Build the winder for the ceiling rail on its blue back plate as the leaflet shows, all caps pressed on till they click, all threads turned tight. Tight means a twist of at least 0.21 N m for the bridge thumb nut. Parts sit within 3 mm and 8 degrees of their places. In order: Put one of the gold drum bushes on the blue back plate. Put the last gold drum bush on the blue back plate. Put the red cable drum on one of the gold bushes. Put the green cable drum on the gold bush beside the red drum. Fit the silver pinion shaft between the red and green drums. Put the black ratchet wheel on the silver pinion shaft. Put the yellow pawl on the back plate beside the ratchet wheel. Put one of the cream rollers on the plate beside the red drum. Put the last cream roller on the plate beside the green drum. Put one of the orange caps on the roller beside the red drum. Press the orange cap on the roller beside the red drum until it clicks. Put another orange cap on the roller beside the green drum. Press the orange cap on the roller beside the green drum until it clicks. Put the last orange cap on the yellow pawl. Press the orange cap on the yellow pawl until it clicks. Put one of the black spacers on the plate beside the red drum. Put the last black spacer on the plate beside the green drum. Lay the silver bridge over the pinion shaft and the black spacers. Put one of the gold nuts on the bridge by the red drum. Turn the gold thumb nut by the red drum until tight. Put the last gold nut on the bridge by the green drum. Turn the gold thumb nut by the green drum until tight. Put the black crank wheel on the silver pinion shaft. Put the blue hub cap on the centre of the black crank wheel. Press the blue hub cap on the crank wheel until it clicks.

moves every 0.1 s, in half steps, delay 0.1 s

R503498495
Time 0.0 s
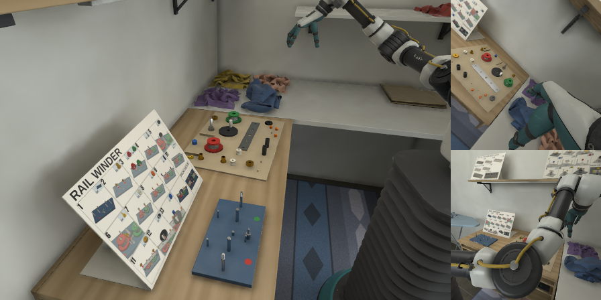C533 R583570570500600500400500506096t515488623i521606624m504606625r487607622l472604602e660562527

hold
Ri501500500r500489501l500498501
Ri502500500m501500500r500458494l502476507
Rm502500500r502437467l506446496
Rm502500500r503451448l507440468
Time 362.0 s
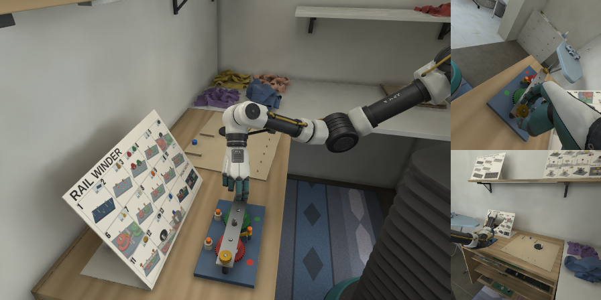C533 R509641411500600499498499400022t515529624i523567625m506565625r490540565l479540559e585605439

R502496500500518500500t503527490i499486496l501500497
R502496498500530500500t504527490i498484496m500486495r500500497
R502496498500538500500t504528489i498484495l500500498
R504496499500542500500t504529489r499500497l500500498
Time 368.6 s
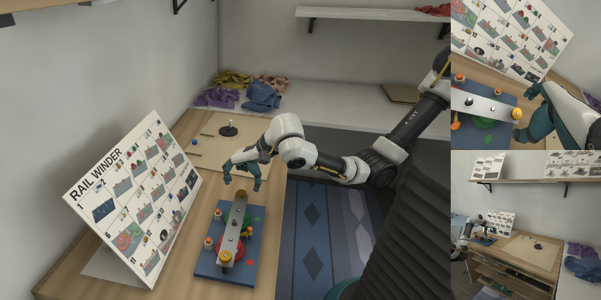C533 R510632411500600499411500546076t515502624i524592625m507593625r490541566l478539559e603620412

hold
hold
B500498500
B500491500
R502496502 B501482500
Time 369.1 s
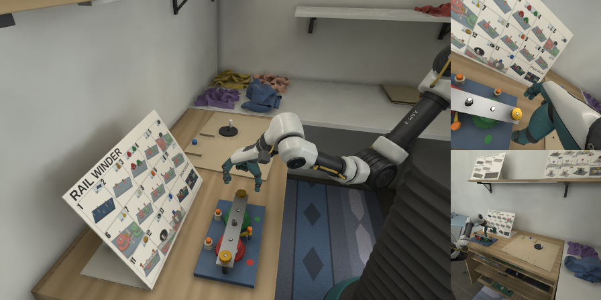C533 R510632411500600500411500546078t515500624i524593625m507593625r490541566l478539559e603620412

B502472500
B502464500
B502456500
B503451499
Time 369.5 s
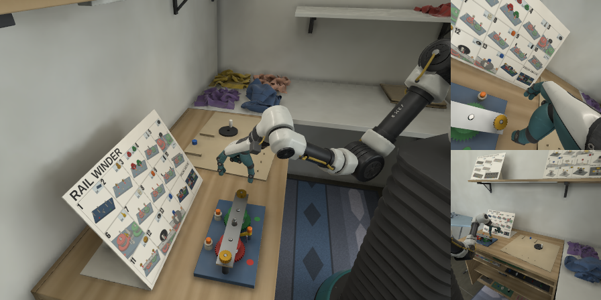C533 R504632426500600500411500546078t515500624i524593625m507593625r490541566l478539559e596620427

B503447499
B503445500
B503444500
B503445500
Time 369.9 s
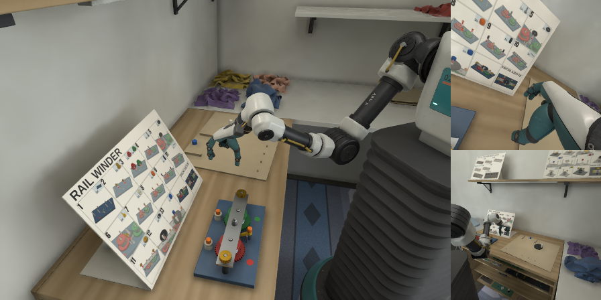C533 R496632446500600499411500546078t515500624i524593625m507593625r490541566l478539559e590620443

B502449500
B502453499
B502459499
B502467500
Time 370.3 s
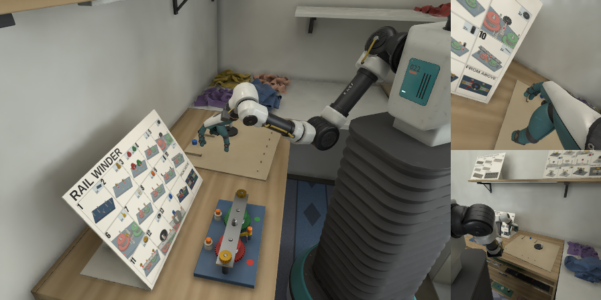C533 R487632468500600499411500546078t515500624i524593625m507593625r490541566l478539559e580620467

B501475500
B501485500
hold
hold
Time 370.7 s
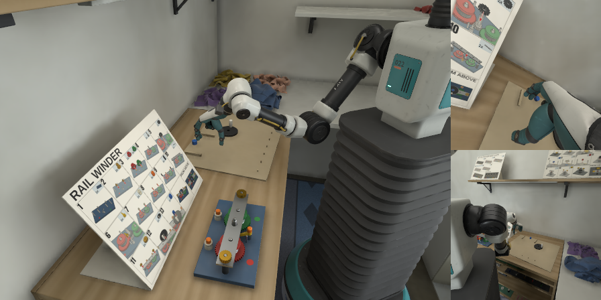C533 R484632475500600499411500546078t515500624i524593625m507593625r490541566l478539559e577620474

hold
hold
hold
R504498509500492500500t500494500i500506500m500506500
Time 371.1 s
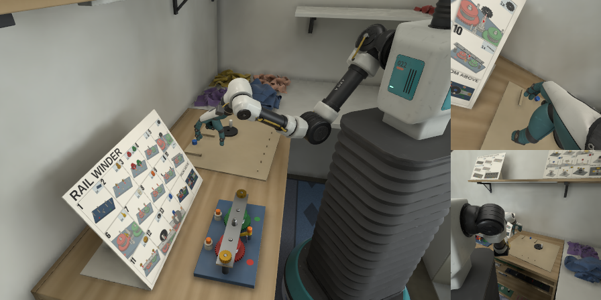C533 R484632474500600499411500546078t515500624i524593625m507593625r490541566l478539559e577620474

R507498515500482500500t500488499i500511500m500513501
R511500524500472500500
R514500532500466500500i500506499
R515500538500462500500
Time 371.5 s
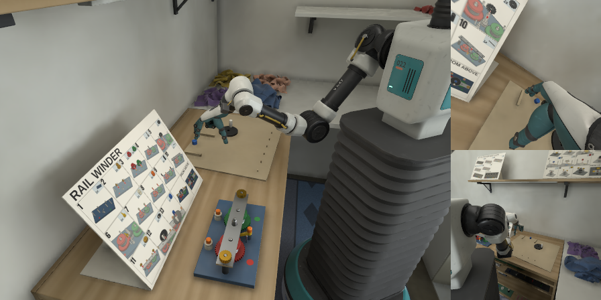C533 R486633479500600500404500529096t515488623i524604625m507606626r490541566l478539559e578622483

R513500538500460500500
R513502538500460500500
R515502536500460502500
R515502536500460500500
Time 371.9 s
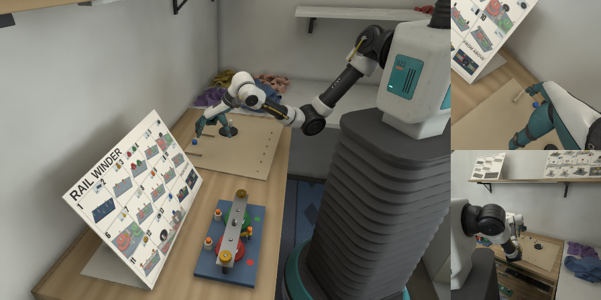C533 R488634487500600500400500500096t515488623i524606624m507606626r490541566l478539559e581623501

R515500536498460500500
R513500538498460500500
R513500538500460500500
R513500538500460500500
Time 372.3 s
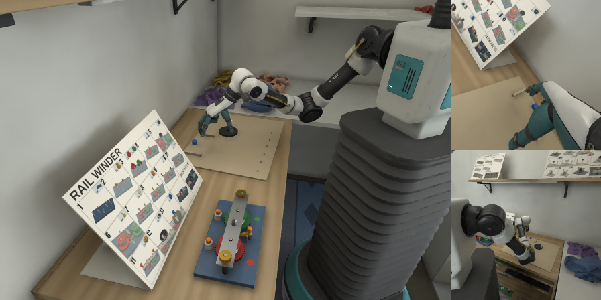C533 R490635495500600500404500471096t515488623i524606624m507606626r490541566l478539559e584618523

R515502538498460500500
R515502538498460500500
R513502538500462500500
R511502539500462500500
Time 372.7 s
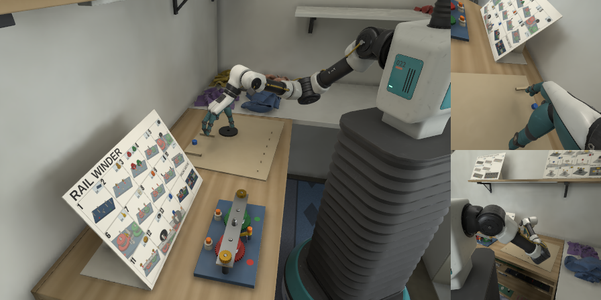C533 R493636502500600500415500448096t515488623i524606624m507606626r490541566l478539559e586609538

R511502539498460500500
R513500538498460500500
R513500536500460500500
R513500536500460500500
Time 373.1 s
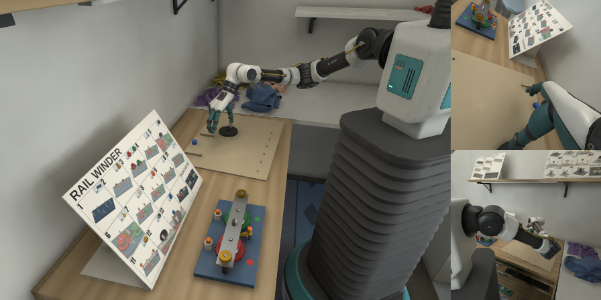C533 R495637511500600500433500425096t515488623i524606624m507606626r490541566l478539559e587597550

R513502536500460500500
R513502536500462500500
R513502536500460500500
R513500538500460500500
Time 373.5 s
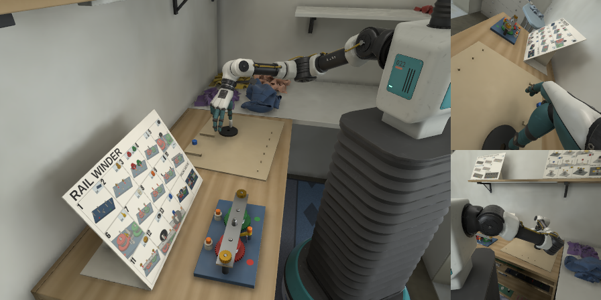C533 R497638519500600500457500410096t515488623i524606624m507606626r490541566l478539559e585591553

R515502536500460500500
R515502536500460500500
R513502536502460500500
R513502536502462500500
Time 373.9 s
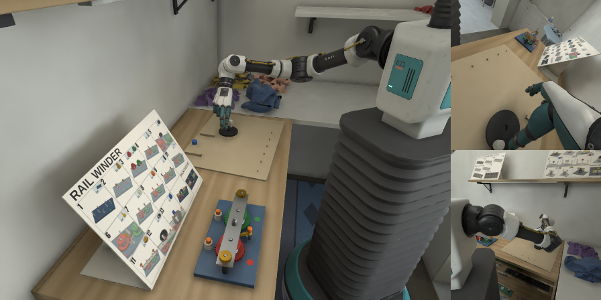C533 R500639528499600499489499401096t515488623i524606624m507606626r490541566l478539559e579591549

R512502534502464500500
R511504526502470500500
R509506517500480500500
R507504507500490498500
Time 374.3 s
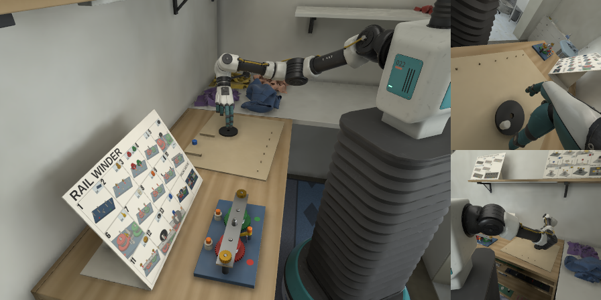C533 R502641534499600499511499401096t515488623i524606624m507606626r490541566l478539559e574592545

hold
hold
hold
hold
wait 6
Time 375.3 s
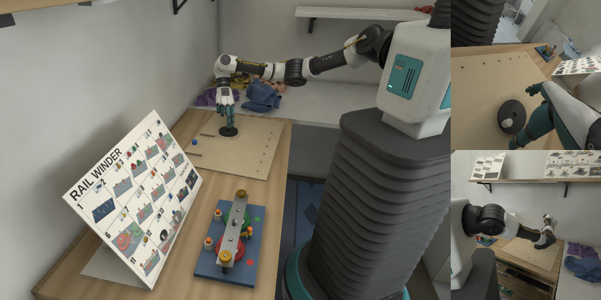C533 R502641535500600500512500401096t515488623i524606624m507606626r490541566l478539559e573592544

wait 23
R503512495t500503501i500497501m500497499
R503528493
R503542493502500502500
R502546498
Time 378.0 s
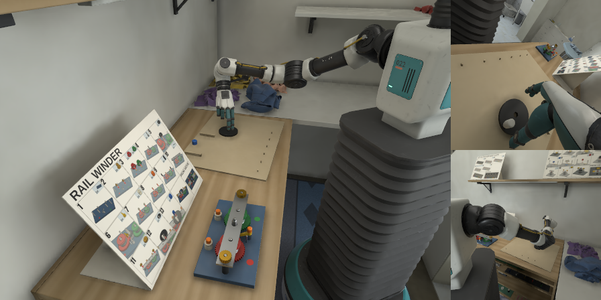C533 R502647534500600500512500401096t515491624i524603625m507603625r490541566l478539559e573594542

R504542497
R504532499
R504516499
hold
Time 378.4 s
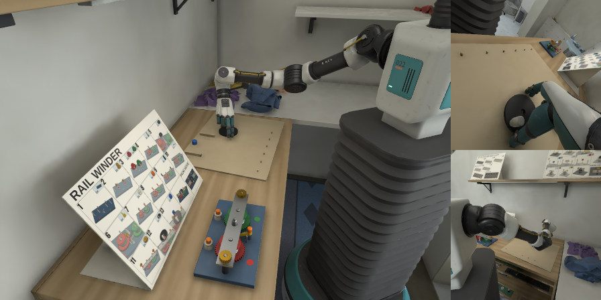C533 R502654534500600500512500401096t515491624i524603625m507603625r490541566l478539559e572597539

R502496498
Rt500505500i500494500m500494500
hold
R504496499t500505500i500495500m500494500
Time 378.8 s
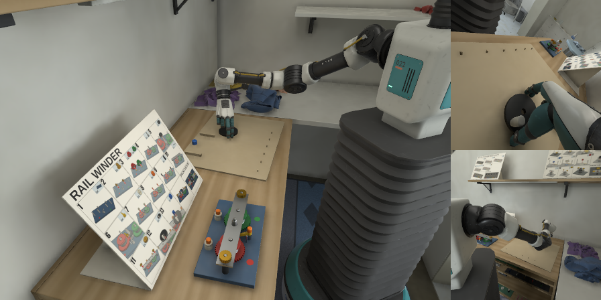C533 R502654534500600500512501401088t515495624i524598625m507599625r490541566l478539559e572597539

Rt500505500i500495500m500494500
Rt500506500i500495500m500494500
Rt500501500i500499500m500499500
Rt500513502i500496501m500495501r500500499l501500499
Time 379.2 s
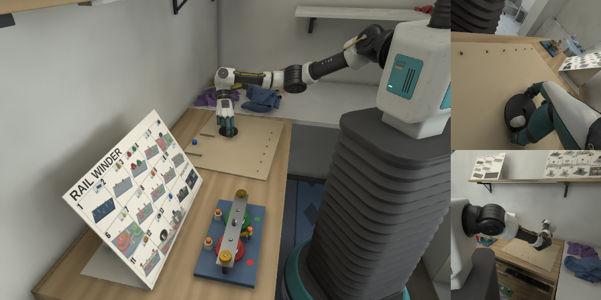C533 R502654534500600500512500401083t515497624i524595625m507595625r490541566l478539559e572597539

Rt501525501i499490501m500489500r500500497l501500497
R504492499t501533499i499484501m499484499
R504474497t501531499r500500497l501500497
R504450497i499483501m500483499r500500497
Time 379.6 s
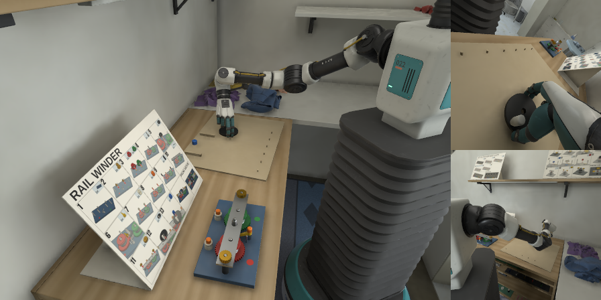C533 R502653534500600501512501401080t515500625i524595625m506595625r490540563l479540556e573597540

R502420498r500500497l500500498
R504400497m500484499r500500497l500500498
R504410499
R504436499r500501497l500501498
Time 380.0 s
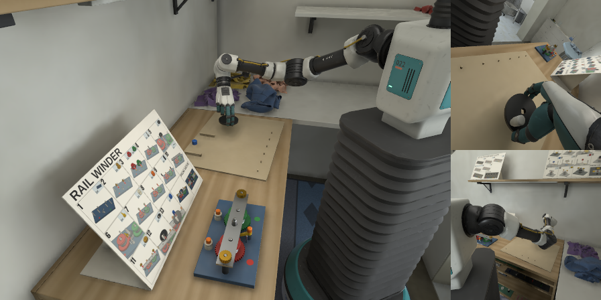C533 R502638534499600501512501401080t515500625i524595625m506595625r490540560l479540554e574592545

R504466497
hold
Rr500501498l500501499
hold
B500500501
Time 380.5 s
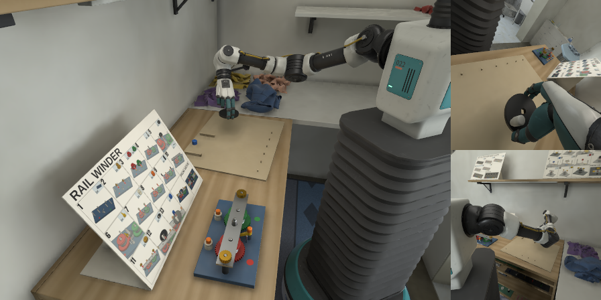C533 R502632534500600501512501401080t515500625i524595625m506595625r490542556l478541551e574588548

Rt502531499i498484501r499501499 B497502509
B492505523
B487507539
B483509553
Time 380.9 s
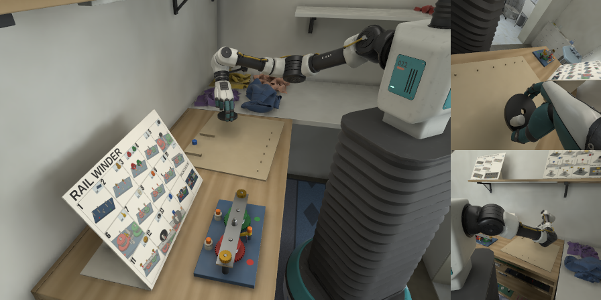C533 R500632527500600500517500401080t515500625i523595625m506595625r490542556l478541551e573588545

B480511563
B478512567
B478512567
B480511561
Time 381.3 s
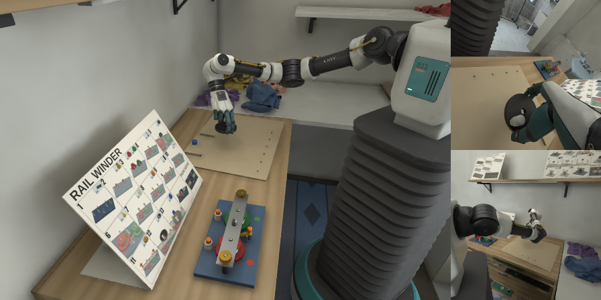C533 R499632494500600501537501407080t515500625i523595626m506595625r490542556l478541551e565588526

B483510553
B488507540
B493504523
Rt500531499m501484499r500501500
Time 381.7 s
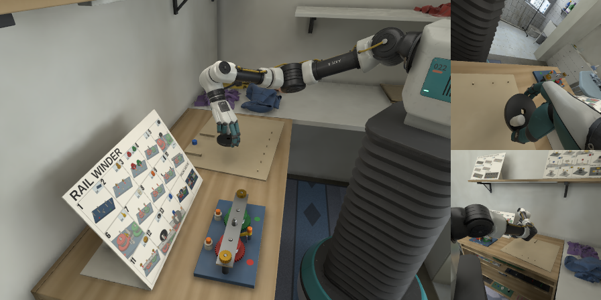C533 R501632475499600501548501412080t515500625i523595626m506595625r490542556l478541551e562588515

hold
hold
hold
hold
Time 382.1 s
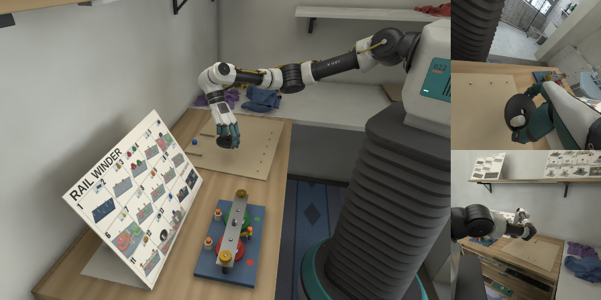C533 R500632475500600500548501413080t514500625i524595626m507595625r490543556l478541551e562588515

hold
hold
hold
R504496487500508500500
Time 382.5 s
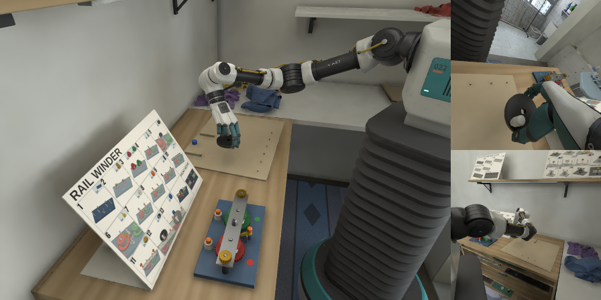C533 R501632475500600500548501412080t514500625i524595626m507595625r490543556l478542551e562588515

R505496471500516500500
R505496452500526500500
R505496440500534500500
R506496434498538500500
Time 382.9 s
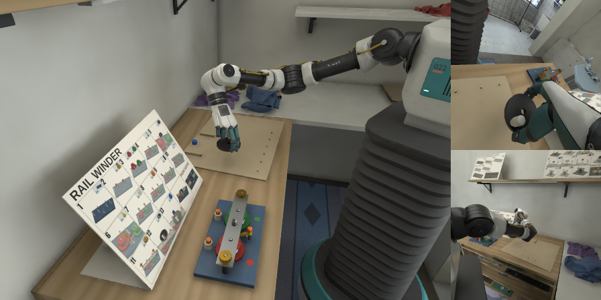C533 R501632466500600501532501405080t514500625i524595626m507595625r490543556l478542551e564590515

R506496432498538500500t502531499
R504494432500538502500
R504496432500538502500
R506496432498540500500
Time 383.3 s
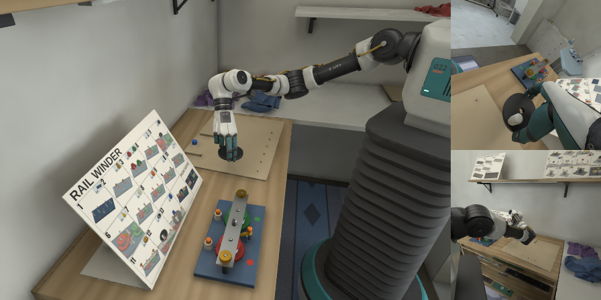C533 R501632452500600501505501400079t513500625i524595626m507593625r490543556l478542551e566596513

R506496432498540500500t504531499i498483501m500486499
R506496432500538502500
R505496430500538502500
R505496430500538500500
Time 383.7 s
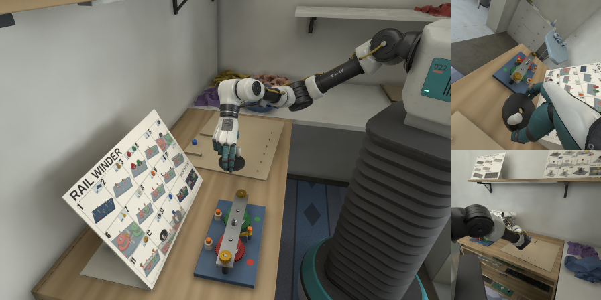C533 R502632437500600500476500403079t515500625i524595626m506593625r490543556l478542551e570606503

R504496432500538500500
R504496432500540500500
R506496432500538502500
R506496432500538502500
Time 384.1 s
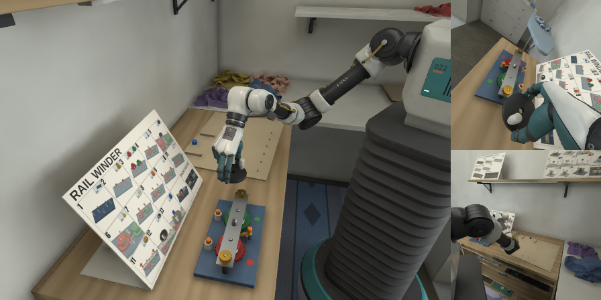C533 R502632423500600500450500413079t515500625i524595626m506593625r490543556l478542551e574615484

R504496432500538502500t501531499
R504496432500540502500
R504496434500538502500
R506498434500538500500
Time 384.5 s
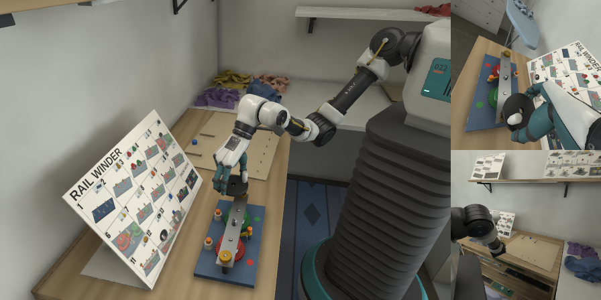C533 R503632411500600500430500428079t515500625i524595626m506593625r490543556l478542551e579618468

R506496432500538500500
R506496432502538502500
R504496432502538502500
R504496434500538502500
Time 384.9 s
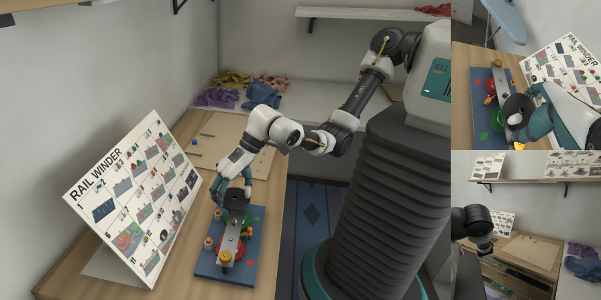C533 R504632395500600500411500454079t515500625i524595626m506593625r490543556l478542551e587615444

R505498438500536502500
R505504452500528500500
R504508469500518500500
R502506487
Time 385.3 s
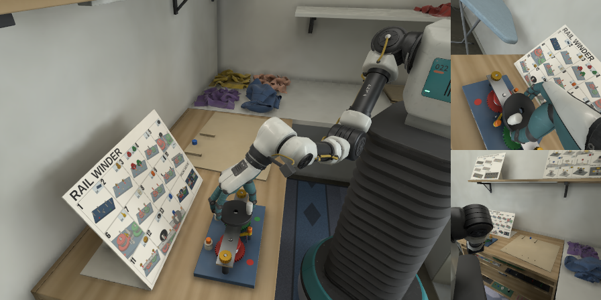C533 R504633384500600500404500473079t515500625i524595626m506593625r490543556l478542551e590610434

hold
hold
hold
R502496502500498502500t500531499
